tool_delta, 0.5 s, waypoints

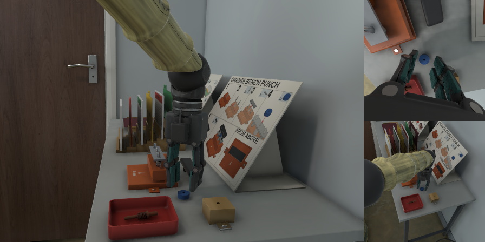R 14 238 589, 0 100 0, 93 0 -38, 40. Camera 287, 1 18 98, 100 -3 0

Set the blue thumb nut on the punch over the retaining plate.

R500499525500500500500
